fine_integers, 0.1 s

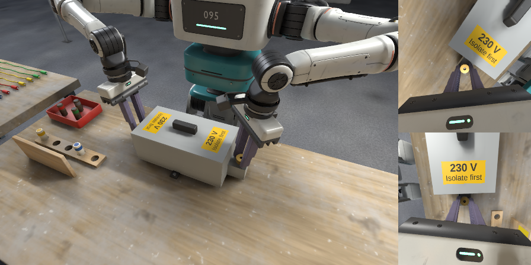R 430 -117 67, 0 12 -99, 99 -14 -1, 26. L 416 215 67, 0 -11 -99, -67 -74 8, 26. Base. Camera 807 294 521, -65 -34 -68, -45 89 -2
42961,-11700,6735,-23039,-20047,-1185,2574,41610,21479,6739,28366,-10957,586,2611,0,0,0

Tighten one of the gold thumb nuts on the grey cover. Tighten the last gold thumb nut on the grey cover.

42956,-11694,6776,-23952,-18981,-1021,4067,41604,21458,6746,27812,-12316,638,4111,3,1,4
